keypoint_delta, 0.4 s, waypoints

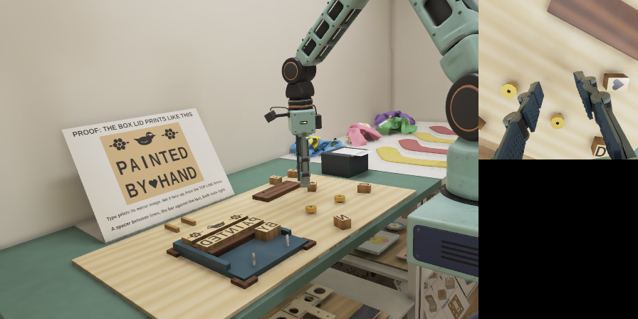R 150 299 1039, -1 100 0, 2 0 100, 48. Base. Camera 379, -2 22 97, 100 8 0

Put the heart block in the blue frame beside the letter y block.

R541509584483500505519499500 B500500500
